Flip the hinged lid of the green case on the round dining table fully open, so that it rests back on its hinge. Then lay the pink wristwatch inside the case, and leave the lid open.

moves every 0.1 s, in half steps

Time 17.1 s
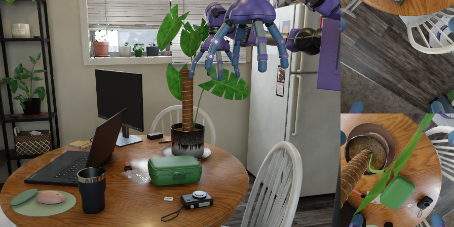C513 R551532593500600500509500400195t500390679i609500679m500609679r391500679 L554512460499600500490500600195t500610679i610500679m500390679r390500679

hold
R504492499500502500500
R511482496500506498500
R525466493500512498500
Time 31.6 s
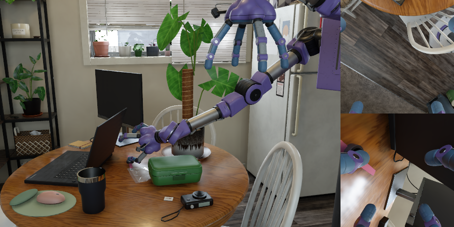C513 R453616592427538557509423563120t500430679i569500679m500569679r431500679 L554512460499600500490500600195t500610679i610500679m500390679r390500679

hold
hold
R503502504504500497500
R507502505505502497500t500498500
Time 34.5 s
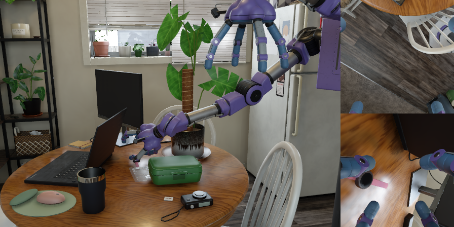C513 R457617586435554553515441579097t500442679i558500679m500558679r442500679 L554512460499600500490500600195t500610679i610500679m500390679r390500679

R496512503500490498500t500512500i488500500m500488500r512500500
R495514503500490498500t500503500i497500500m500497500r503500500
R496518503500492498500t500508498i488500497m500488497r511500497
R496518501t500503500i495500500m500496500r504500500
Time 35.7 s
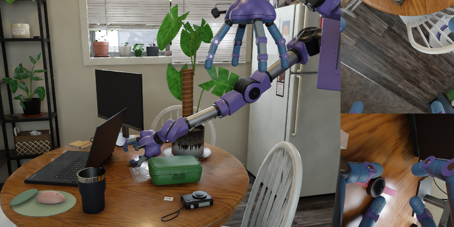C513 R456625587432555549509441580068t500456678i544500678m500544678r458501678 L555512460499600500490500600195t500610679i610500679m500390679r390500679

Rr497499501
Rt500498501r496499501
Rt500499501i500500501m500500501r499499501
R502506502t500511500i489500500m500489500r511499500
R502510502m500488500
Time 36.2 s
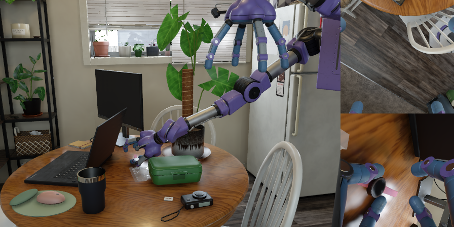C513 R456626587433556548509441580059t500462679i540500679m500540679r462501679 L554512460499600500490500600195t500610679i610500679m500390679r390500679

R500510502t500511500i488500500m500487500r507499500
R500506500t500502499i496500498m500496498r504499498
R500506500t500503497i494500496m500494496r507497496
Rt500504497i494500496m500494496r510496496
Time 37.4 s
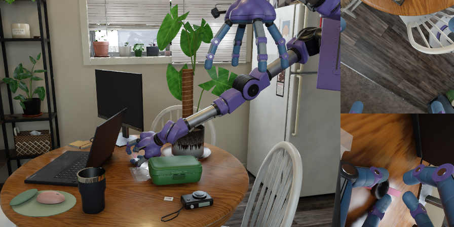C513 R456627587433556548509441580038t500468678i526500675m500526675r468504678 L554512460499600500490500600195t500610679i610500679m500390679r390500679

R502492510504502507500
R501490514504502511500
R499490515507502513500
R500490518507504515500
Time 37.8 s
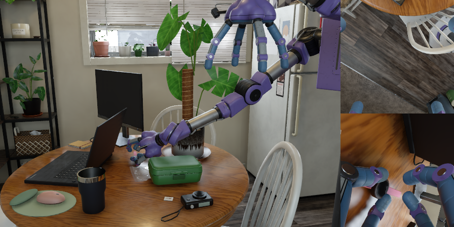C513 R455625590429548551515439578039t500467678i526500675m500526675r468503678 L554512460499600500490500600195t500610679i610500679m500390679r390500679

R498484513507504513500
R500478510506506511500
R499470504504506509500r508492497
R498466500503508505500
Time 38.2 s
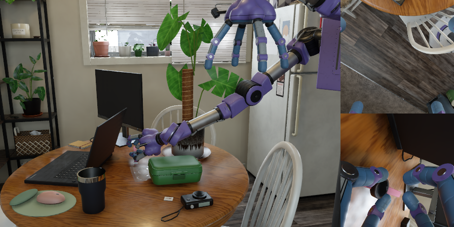C513 R455619592428541556523438575039t500467678i526500675m500526675r468503678 L554512460499600500490500600195t500610679i610500679m500390679r390500679

R498470498
R497476496500504502500
R500488500
hold
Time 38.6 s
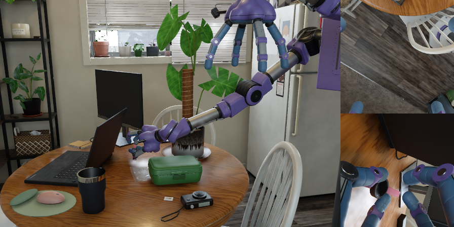C513 R455615591429540558526438575039t500467678i526500675m500526675r468503678 L554512460499600500490500600195t500610679i610500679m500390679r390500679

hold
R500498498
R502490479504496499500
R506480456505490497500
R509468433504484497500
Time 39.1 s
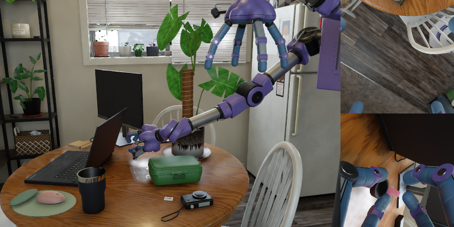C513 R455613587428540556522437574039t500467678i526500675m500526675r468503678 L554512460499600500490500600195t500610679i610500679m500390679r390500679

R511460422500480498500
R515458420493476497500
R517458421489472496500
R522464428486470493500
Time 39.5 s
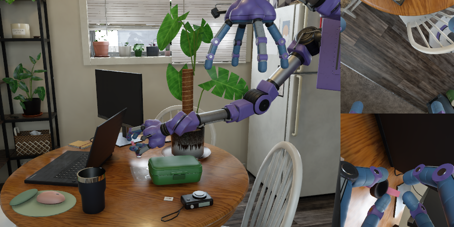C513 R458605570420544542508439579039t500467678i526500675m500526675r468503678 L554512460499600500490500600195t500610679i610500679m500390679r390500679

R529472433488468490500
R538478437489466488500
R543482438491464487500
R547486440494464489500
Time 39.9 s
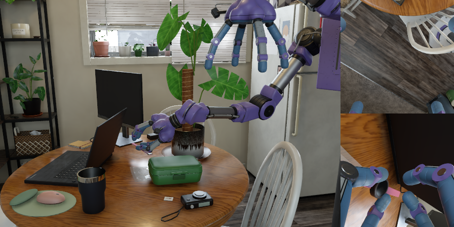C513 R466600555417553518483446582039t500467678i526500675m500526675r468503678 L555512460499600500490500600195t500610679i610500679m500390679r390500679

R551490441496462489500
R556492442498462490500
R560492445500462492500
R569496446503462493500
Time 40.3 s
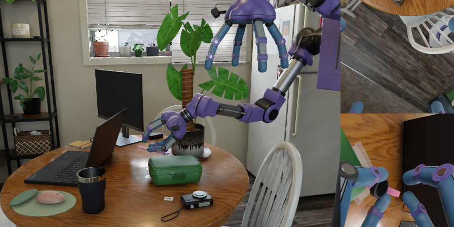C513 R478598542419559496458448575039t500467678i526500675m500526675r468503678 L554512460499600500490500600195t500610679i610500679m500390679r390500679

R575498446505462493500
R580500449505462495500
R584502453507462496500
R592504459507462496500
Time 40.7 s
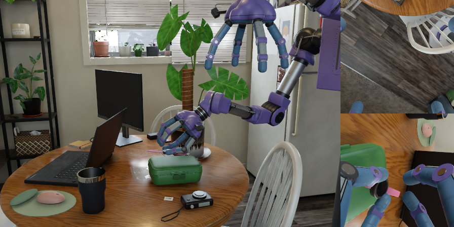C513 R496597531425562477439446558039t500467678i526500675m500526675r468503678 L554512460499600500490500600195t500610679i610500679m500390679r390500679

R597504462507464496500
R600506468505464497500
R602506469504464497500
R601510474504464497500
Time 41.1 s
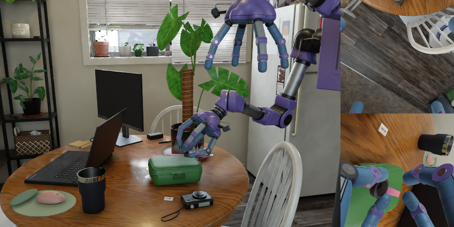C513 R517598523433564462426445538039t500467678i526500675m500526675r468503678 L555512460499600500490500600195t500610679i610500679m500390679r390500679

R601514476501464496500
R595526477499462494500
R586540479496462493500
R564564483493464493500
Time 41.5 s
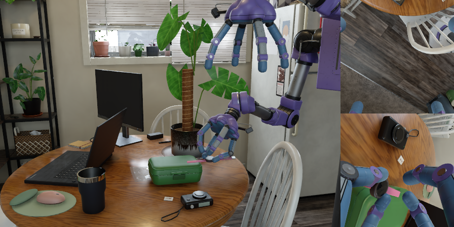C513 R538602518447565446417447517039t500467678i526500675m500526675r468503678 L555512460499600500490500600195t500610679i610500679m500390679r390500679

R539586490489468496500
R514590499490474500500
R499576504491482506500
R493556505494490509500
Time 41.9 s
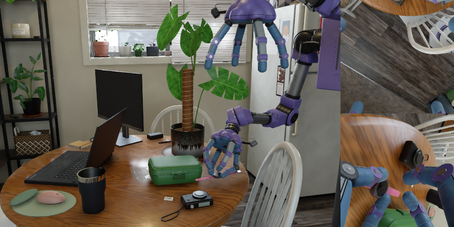C513 R543618516458561433416446504039t500467678i526500675m500526675r468502678 L554512460499600500490500600195t500610679i610500679m500390679r390500679

R495538505496494511500
R496526503
R498524502
R498520502500500502500
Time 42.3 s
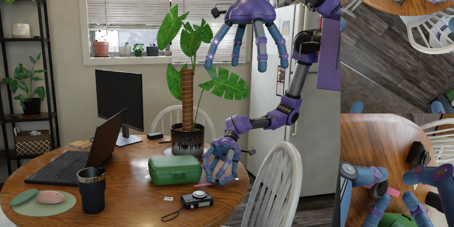C513 R543625517457558431418442503039t500467678i526500675m500526675r468502678 L554512460499600500490500600195t500610679i610500679m500390679r390500679

R500516502
R500508500500500500500
R500502500
hold
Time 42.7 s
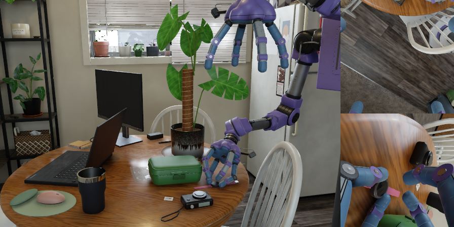C513 R543627517457557430419442503039t500467678i526500675m500526675r468502678 L554512460499600500490500600195t500610679i610500679m500390679r390500679

hold
R500498500r507496497
R500496500t500502499r503497499
R500494500t500499500r499500500
R500492500t500497500i503500500m500503500r497499500
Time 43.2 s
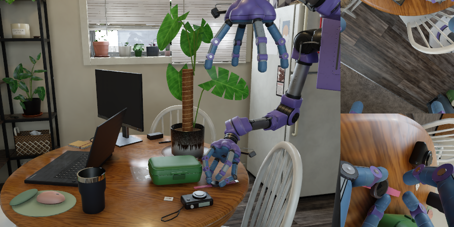C513 R543626517457557430419442503040t500466678i526500675m500526675r467503679 L554512460499600500490500600195t500610679i610500679m500390679r390500679

R500486500t500496500i505500500m500505500r496499500
R502482500t500487500i516500502m500516502r486498500
R504474497t500484500i521500503m500521503r483498500
R505468495502500500500i519500503m500519503
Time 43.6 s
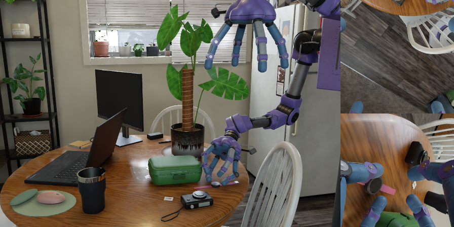C513 R543622517457557431419442503065t500454679i539500676m500539677r455501679 L554512460499600500490500600195t500610679i610500679m500390679r390500679

R504470491510502498500i512500502m500512502
R504478487520504496500m500506501
R500476478527510493500i503500501
R494470469529514494500
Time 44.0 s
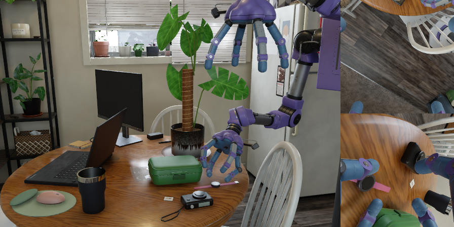C513 R544617514456566439417444499083t500448678i551500678m500551679r448500679 L554512460499600500490500600195t500610679i610500679m500390679r390500679

R480468463531516494500m500501500
R468468464533516493500
R453470469536518495500
R444476474536518499500
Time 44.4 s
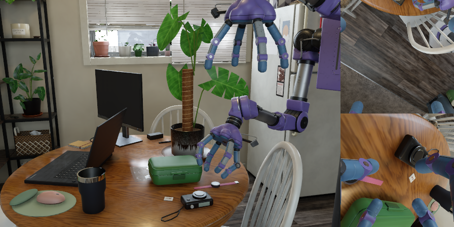C513 R538611508453579461415448496084t500448678i551500679m500551679r448500679 L554512460499600500490500600195t500610679i610500679m500390679r390500679

R437480482537518501500
R435484489535518501500
R436490494535518503500
R440496498536518505500
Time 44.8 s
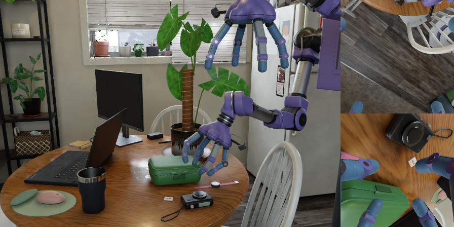C513 R524608506449585488415448493084t500448678i551500679m500551679r448500679 L554512460499600500490500600195t500610679i610500679m500390679r390500679

R447502500535518509500
R451506502533518512500
R458512504533518514500
R462516505531516514500
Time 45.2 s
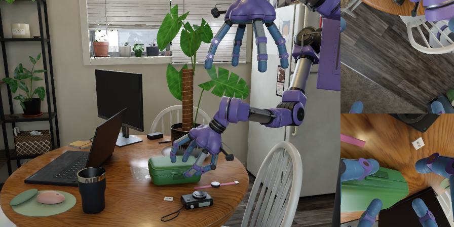C513 R513609508443581516418444491084t500448678i551500679m500551679r448500679 L554512460499600500490500600195t500610679i610500679m500390679r390500679

R469518508530516518500
R471516510529514521500
R481516506527510521500
R486514503522508520500
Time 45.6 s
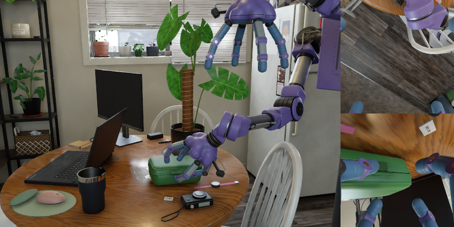C513 R507612511436567537425435487084t500448678i551500679m500551679r448500679 L554512460499600500490500600195t500610679i610500679m500390679r390500679

R494510501518504517500
R496506501513502514500
hold
hold
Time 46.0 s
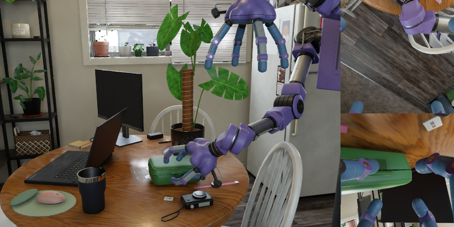C513 R506613511431557545431430483084t500448678i551500679m500551679r448500679 L554512460499600500490500600195t500610679i610500679m500390679r390500679

hold
hold
R500506502
R499510506
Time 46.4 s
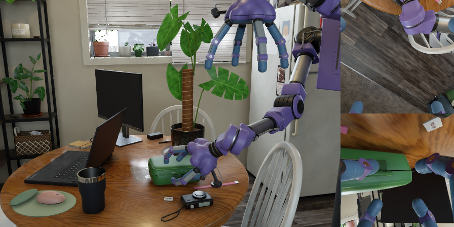C513 R506614511431557545431430483084t500448678i551500679m500551679r448500679 L554512460499600500490500600195t500610679i610500679m500390679r390500679

R496514513502498500500
R495516517504496499500
R496510519502494500500
R495500517502494498500
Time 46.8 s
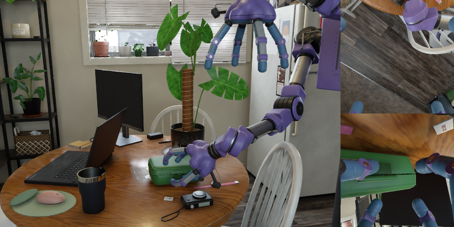C513 R505616515430556544431430479084t500448678i551500679m500551679r448500679 L554512460499600500490500600195t500610679i610500679m500390679r390500679

R496490513
R497480507499498496500
R499470506497500496500
R498464511496502499500
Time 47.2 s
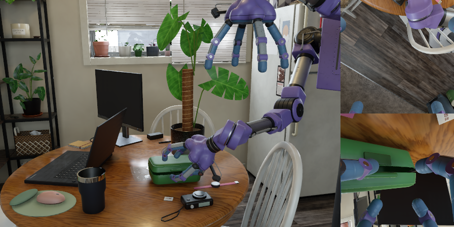C513 R505611517431558542430432479084t500448679i551500679m500551679r448500679 L554512460499600500490500600195t500610679i610500679m500390679r390500679

R497460517492502500500
R496456523490500500500
R494450534485500499500t500501501
R492450542482500500500
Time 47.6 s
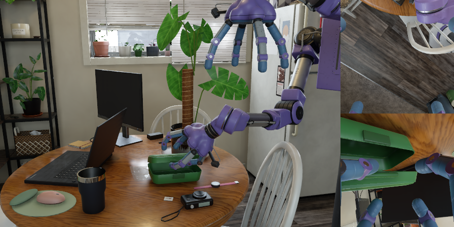C513 R504601522431563537429431486084t500448679i551500679m500551679r448500679 L554512460499600500490500600195t500610679i610500679m500390679r390500679

R488450551480502500500
R489454557478502500500t500501500
R488456562478500500500
R488462562478500500500
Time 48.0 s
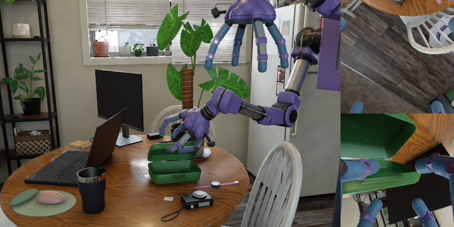C513 R501592534431568526429429498083t500449679i551500679m500551679r448500679 L554512460499600500490500600195t500610679i610500679m500390679r390500679

R486470562480500500500
R486478562482500502500t500500499
R487488560484500501500
R488494553484500503500t500499500
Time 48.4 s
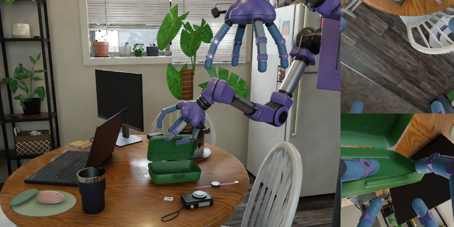C513 R499588546430570517430429507083t500449679i551500679m500551679r448500679 L554512460499600500490500600195t500610679i610500679m500390679r390500679

R489500545484500503500
R492504540487500505500
R492506532491500504500
R494510524491502504500
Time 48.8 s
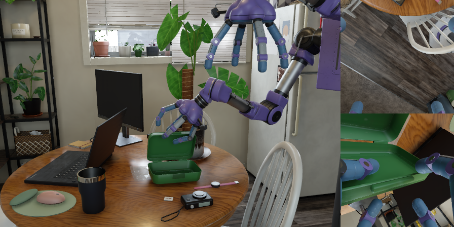C513 R496589553428569510432428514084t500448679i551500679m500551679r448500679 L554512460499600500490500600195t500610679i610500679m500390679r390500679

R497510517493504505500
R498514513495506507500
R498514511495506505500
R500512508495506505500
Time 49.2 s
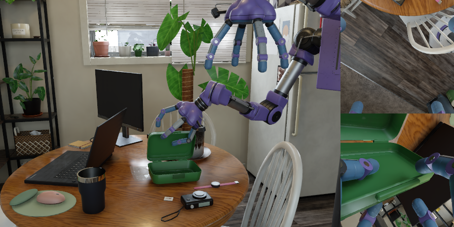C513 R496592556426567510436426520084t500448679i551500679m500551679r448500679 L554512460499600500490500600195t500610679i610500679m500390679r390500679

R499508506497504505500
R500506502
R498504502
hold
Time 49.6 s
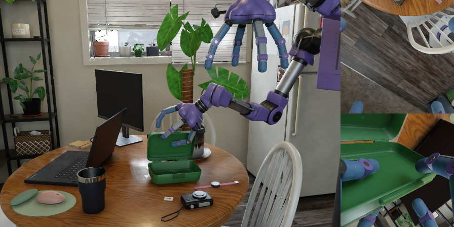C513 R496593557425565511437425521084t500448679i551500679m500551679r448500679 L554512460499600500490500600195t500610679i610500679m500390679r390500679

R500500500
R500500500498500500500
hold
R500500500
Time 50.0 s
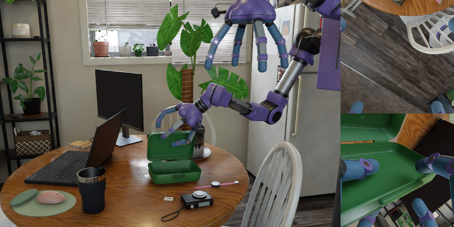C513 R496593557425565510438425522084t500448679i551500679m500551679r448500679 L554512460499600500490500600195t500610679i610500679m500390679r390500679

Rt500506500i495500500m500495500r505500500
R500500502
R499498504500498502500t500506500i495500500
R498498509501496504500t500501500i499500500m500499500r501500500
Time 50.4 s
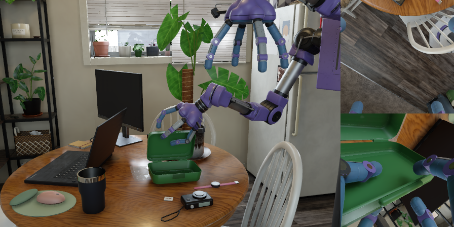C513 R496592557424565509438424521073t500454679i547500679m500547679r453500679 L554512460499600500490500600195t500610679i610500679m500390679r390500679

R498498511499496506500t500505498i493500498m500494498r506500498
R498498511499496506500t500501500i498500500m500498500r503500500
R496498509499496504500t500504499i495500499m500495499r505500499
R493500507499498504500t500506499i492500498m500492498r508500498
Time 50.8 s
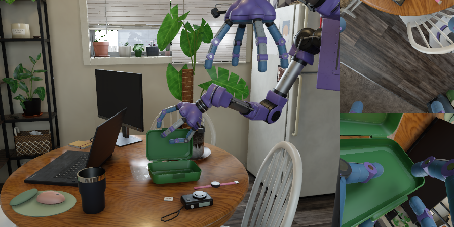C513 R495592559422562507440423520068t500457678i543500678m500544678r456500678 L554512460499600500490500600195t500610679i610500679m500390679r390500679

R491504508499502504500t500499501i501500501m500501501r499500501
R489504508499504504500t500496501
R485504509497506507500t500495501
R484504509497506507500
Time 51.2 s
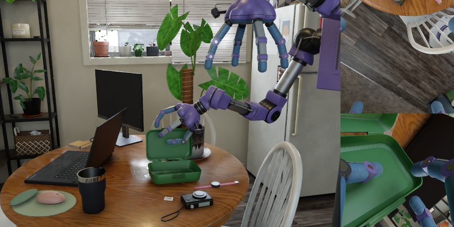C513 R492593561420559509444420523069t500455679i544500679m500544679r455500679 L554512460499600500490500600195t500610679i610500679m500390679r390500679

R482504510499506506500
R481496508501506506500i501500500
R481488508503508505500
R483476507505508503500
